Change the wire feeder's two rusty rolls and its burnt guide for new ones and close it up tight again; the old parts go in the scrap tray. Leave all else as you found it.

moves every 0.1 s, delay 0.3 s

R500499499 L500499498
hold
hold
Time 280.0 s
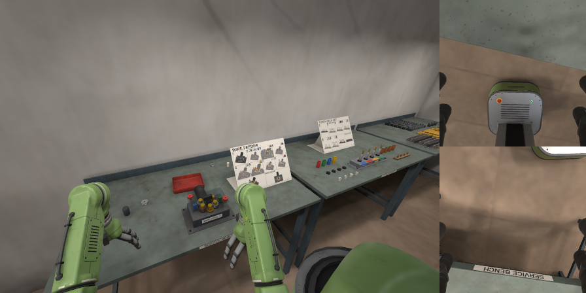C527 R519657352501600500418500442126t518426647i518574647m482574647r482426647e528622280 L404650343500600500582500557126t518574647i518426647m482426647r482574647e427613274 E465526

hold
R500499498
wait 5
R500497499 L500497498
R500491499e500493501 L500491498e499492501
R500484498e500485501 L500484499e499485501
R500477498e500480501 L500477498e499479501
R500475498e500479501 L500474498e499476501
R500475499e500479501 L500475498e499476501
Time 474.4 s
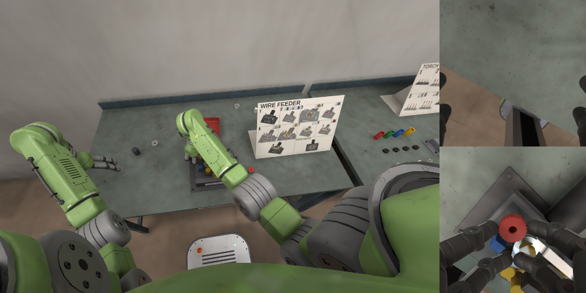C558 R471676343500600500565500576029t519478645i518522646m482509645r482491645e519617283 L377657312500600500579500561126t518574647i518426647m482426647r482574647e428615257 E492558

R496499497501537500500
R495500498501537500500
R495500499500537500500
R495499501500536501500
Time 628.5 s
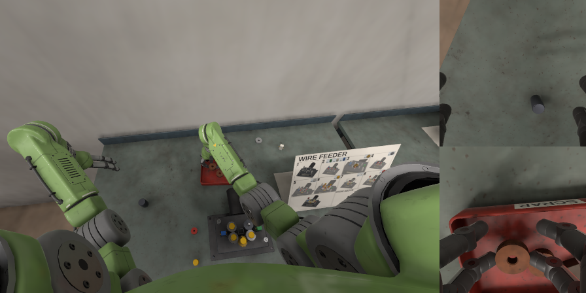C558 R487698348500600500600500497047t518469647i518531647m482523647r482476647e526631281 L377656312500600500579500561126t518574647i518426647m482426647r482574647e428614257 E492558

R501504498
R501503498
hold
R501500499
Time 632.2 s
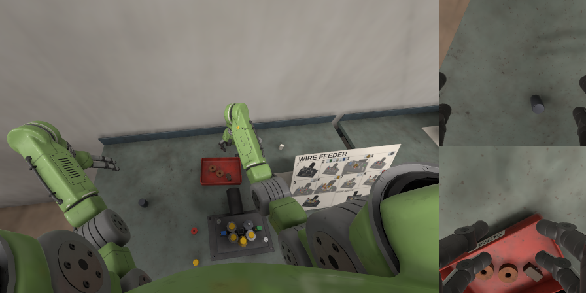C558 R512684361499600501589501453047t518469647i518531647m482532647r482469647e534628287 L377656312500600500579500561126t518574647i518426647m482426647r482574647e427614257 E492558

R530500514500516500500
R529499515501515500500
R528500515501514499500
R527502516500512499500
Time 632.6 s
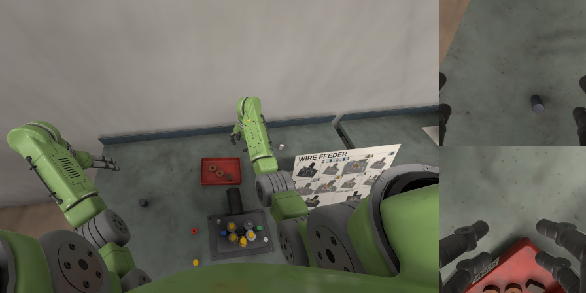C558 R524683368500600500574500433047t518469647i518531647m482532647r482469647e537626292 L377656312500600500579500561126t518574647i518426647m482426647r482574647e427614257 E492558

R526505517500509500500
R526506518501508500500
R526505519501508500500
R525505518501508500500
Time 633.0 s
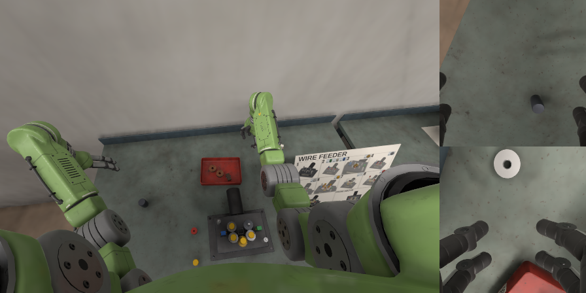C558 R536684375500600500559500419047t518469647i518531647m482532647r482469647e541624298 L377655312500600500579500561126t518574647i518426647m482426647r482574647e427614257 E492558

R524508517501508500500
R519516513501505499500
R513521509501502499500
R509520505501501500500
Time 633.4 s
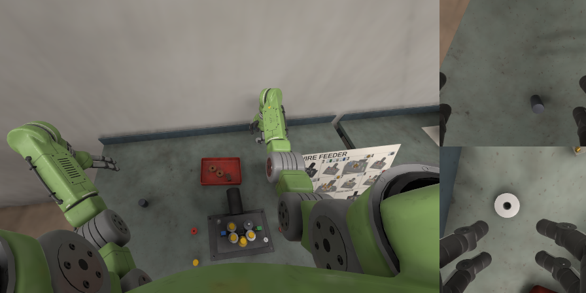C558 R547686384500600500548500412047t518469647i518531647m482532647r482469647e545620306 L377656312500600500579500561126t518574647i518426647m482426647r482574647e427614257 E492558

R506514503
R503507500
R501502499
R500500498
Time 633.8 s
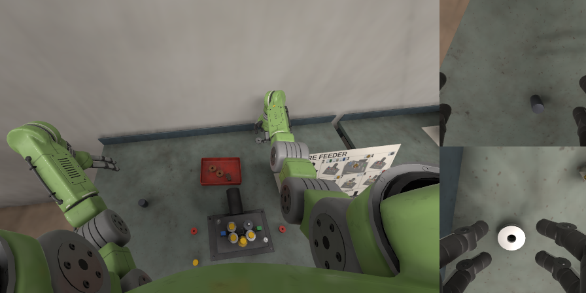C558 R554695389500600500543500410047t518469647i518531647m482532647r482469647e548617313 L377655312500600500579500561126t518574647i518426647m482426647r482574647e427614257 E492558

hold
hold
hold
hold
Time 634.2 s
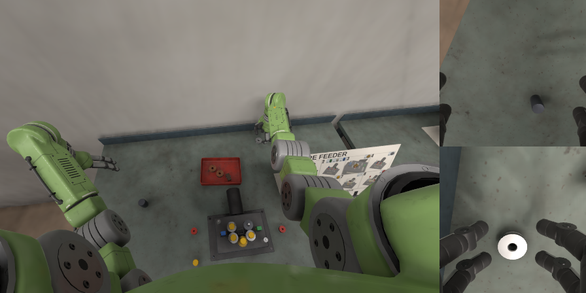C558 R554697389500600501543501410047t518469647i518531647m482532647r482469647e548617313 L377655312500600500579500561126t518574647i518426647m482426647r482574647e427614257 E492558

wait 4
R499500499
R499502499
R499504499
R499505499
R499505499
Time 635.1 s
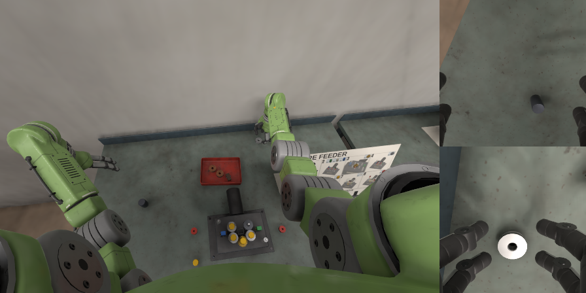C558 R554697389500600501544501410047t518469647i518531647m482532647r482469647e548617313 L377655312500600500579500561126t518574647i518426647m482426647r482574647e427614257 E492558

R499505499
R500505499
R500504499
R500503499
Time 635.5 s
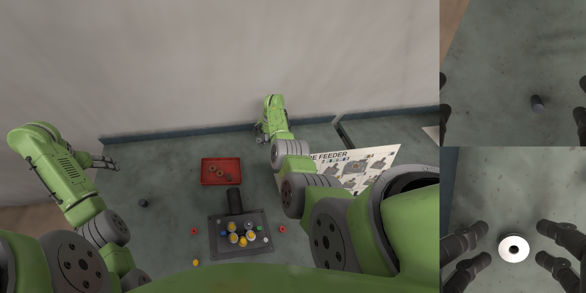C558 R554699389500600501544501410047t518469647i518531647m482532647r482469647e548616314 L377655312500600500579500561126t518574647i518426647m482426647r482574647e427614257 E492558

R500502500
R501502499
R500503498
R500502498
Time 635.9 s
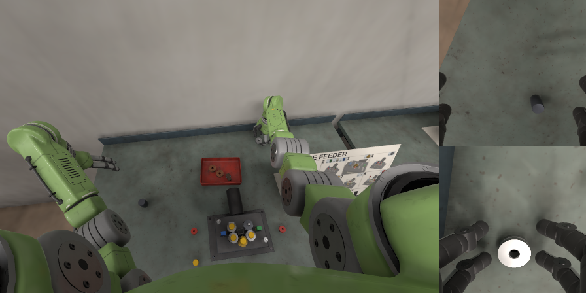C558 R554702390500600501544501410047t518469647i518531647m482532647r482469647e548616315 L377655312500600500579500561126t518574647i518426647m482426647r482574647e427614257 E492558

hold
R500500498
hold
R500499499
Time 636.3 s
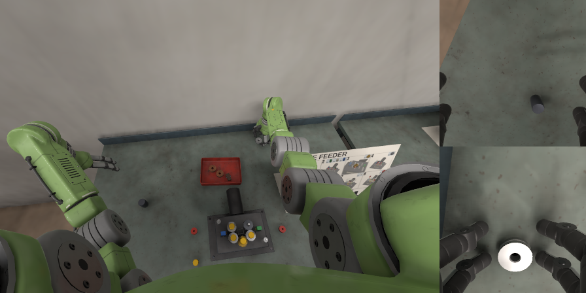C558 R554703390500600501544501410047t518469647i518531647m482532647r482469647e548615316 L377655312500600500579500561126t518574647i518426647m482426647r482574647e427614257 E492558

hold
hold
R501499497
R502498497
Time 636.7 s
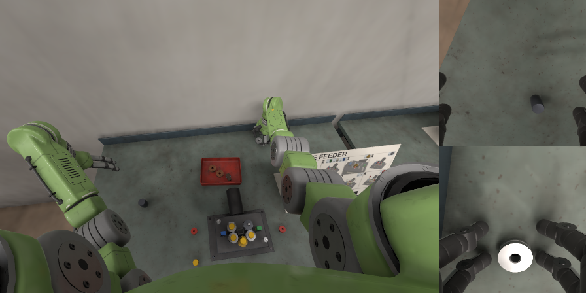C558 R554703390500600501544501410047t518469647i518531647m482532647r482469647e548615316 L377655312500600500579500561126t518574647i518426647m482426647r482574647e427614257 E492558

R502498497
hold
hold
hold
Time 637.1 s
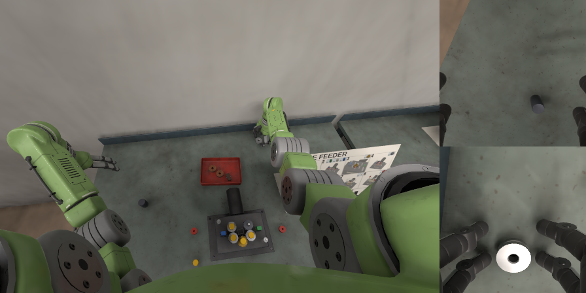C558 R554703389500600501544501410047t518469647i518531647m482532647r482469647e548616315 L377655312500600500579500561126t518574647i518426647m482426647r482574647e427614257 E492558

Rt500505500i500495500m500495500r500505500
hold
Rt500505500i500495500m500495500r500505500
Rt500505500i500495500m500495500r500505500
Rt500505500i500495500m500495500r500505500
Rt500505500i500495500m500495500r500502500
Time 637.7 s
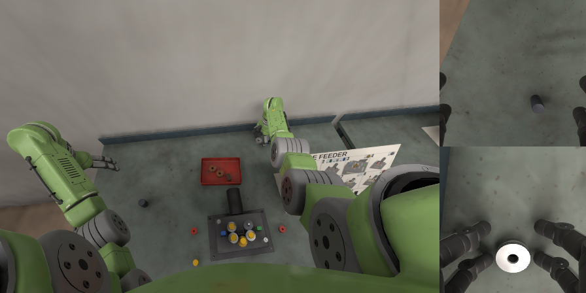C558 R554703389500600501544501410040t518472647i518528647m482528647r482472647e548616315 L377655312500600500579500561126t518574647i518426647m482426647r482574647e427614257 E492558

Rt500505500i500495500m500501500r500500499
Rt500505500i500495500m500501500
Rt500505500i500495500
Rt500505500i500495500
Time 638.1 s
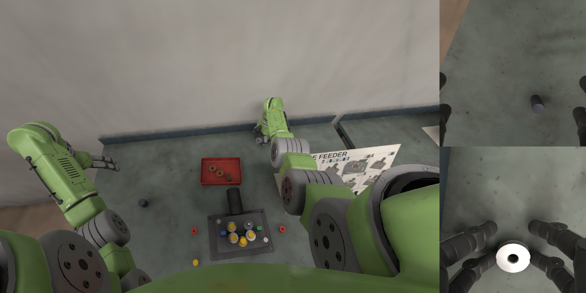C558 R554703389500600501544501410028t518478647i518522647m482525647r482475647e548616315 L377655312500600500579500561126t518574647i518426647m482426647r482574647e427614257 E492558

Rt500505500i500495500r500500501
Rt500505500i500495500
Rt500505500i500495500
Rt500505500i500495500
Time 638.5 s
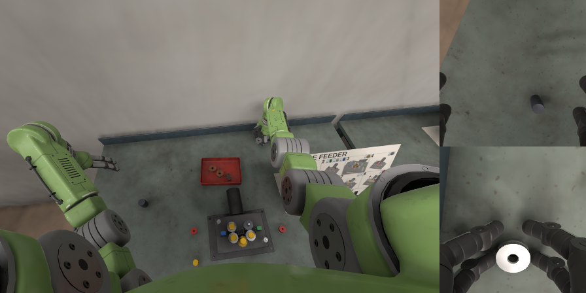C558 R554703389500600501544501410016t518485647i518517647m482526647r482474646e548616315 L377655312500600500579500561126t518574647i518426647m482426647r482574647e427614257 E492558

Rt500505500i500495500r500500499
Rt500505500i500495500
Ri500495500
Rt500503499i500496498m500494499r500506499
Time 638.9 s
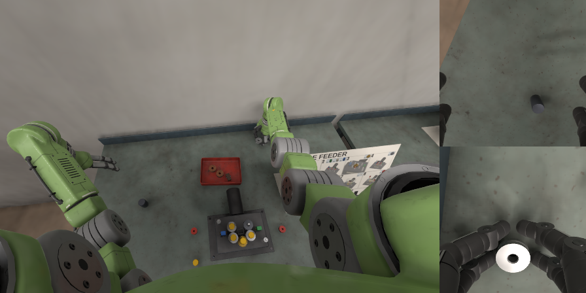C558 R554703389500600501544501410004t518491647i518511647m482526647r482474647e548616315 L377655312500600500579500561126t518574647i518426647m482426647r482574647e427614257 E492558

Rt500506497i500491496m500489498r500511498
Rm500489498r500511498
Rt500506497i500491496m500490497
hold
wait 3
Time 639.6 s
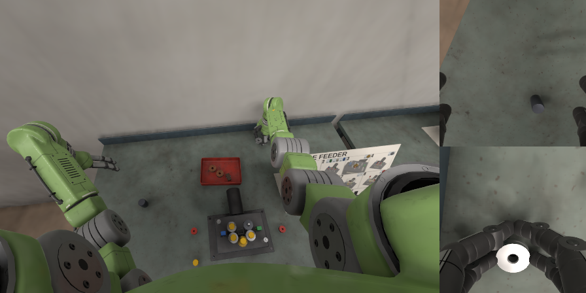C558 R554703389500600501544501410000t518496646i518507647m482524647r482476647e548616315 L377655312500600500579500561126t518574647i518426647m482426647r482574647e427614257 E492558

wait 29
Rt500507497i500489495m500488497r500512497
R500497498t500512493i500481490m500480493r500520493
R500496498t500516491i500476487m500474490r500526490
R500496499t500516491i500476487r500526490
hold
R499497499
hold
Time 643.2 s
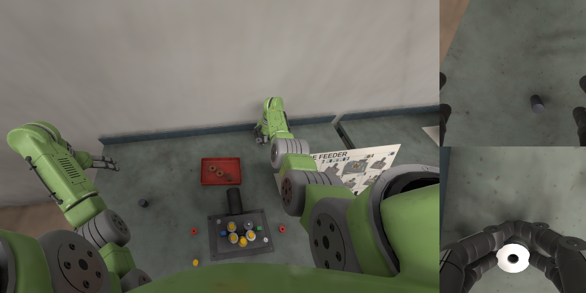C558 R554702389500600501544501410000t518496646i518507646m482523647r482476646e548616315 L377655312500600500579500561126t518574647i518426647m482426647r482574647e427614257 E492558

hold
hold
hold
hold
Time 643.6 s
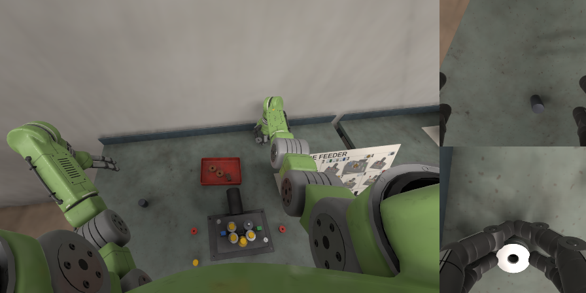C558 R554702389500600501544501410000t518496646i518507646m482523647r482477646e548616315 L377655312500600500579500561126t518574647i518426647m482426647r482574647e427614257 E492558

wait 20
R501491498
R500483498
R497477496500499500500
R493474493500497500500
R488473490499495500500
R484474487499493500500
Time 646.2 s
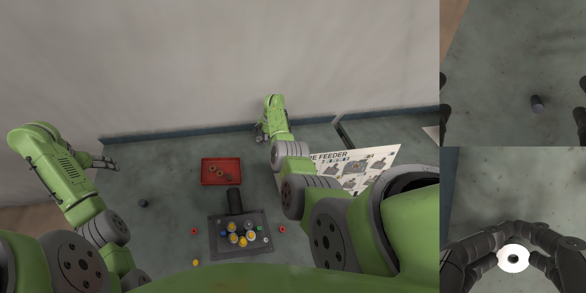C558 R554697389500600501544501410000t518496646i518507646m482523647r482477646e548617313 L377655312500600500579500561126t518574647i518426647m482426647r482574647e427614256 E492558

R482476486499492500500
R481480485499491500500
R481484485499488500500
R481489485499485500500
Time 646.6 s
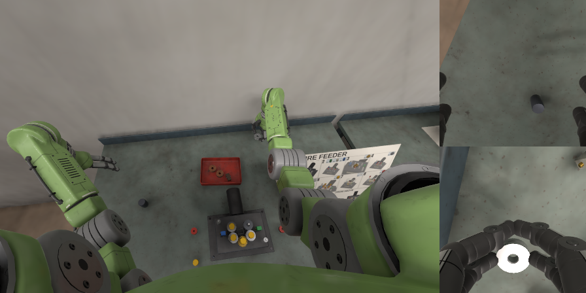C558 R548686385500600502551501414000t518496646i518507646m482523647r482477646e546620308 L377655312500600500579500561126t518574647i518426647m482426647r482574647e427614257 E492558

R481490485499484500500
R481489485500484500500
R482490485500484500500
R481491484499484500500
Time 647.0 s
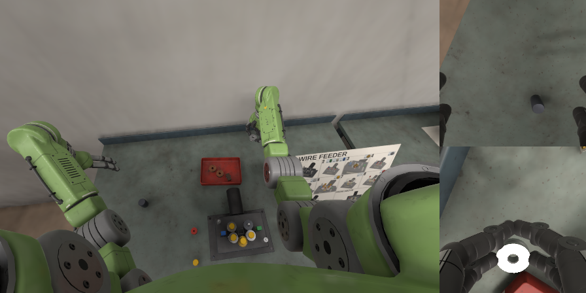C558 R540680379500600501567501425000t518496646i518507646m482523647r482477646e542621302 L377656312500600500579500561126t518574647i518426647m482426647r482574647e427614257 E492558

R480491484499484500500
R479491485499484501500
R479493485499484500500
R479495484500484500500
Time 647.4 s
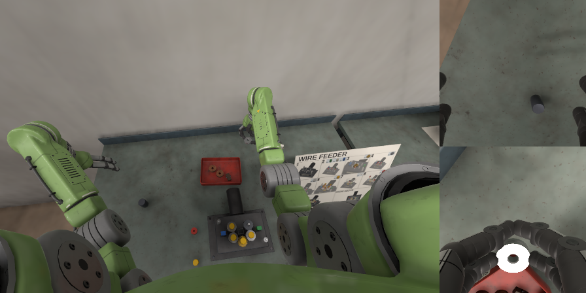C558 R531676373500600501582500443000t518496646i518507646m482523647r482477646e539622296 L377656312500600500579500561126t518574647i518426647m482426647r482574647e427614257 E492558

R480497484500484500500
R482498484500484501500
R482498484499483501500
R481499484499483500500
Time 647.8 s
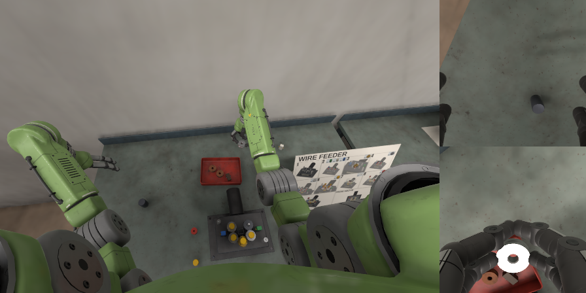C558 R522673366500600501594500465000t518496646i518507646m482523647r482477646e536623291 L377656312500600500579500561126t518574647i518426647m482426647r482574647e427614257 E492558

R480499485500484500500
R479498486500485500500
R480497486500484500500
R481498485499484500500
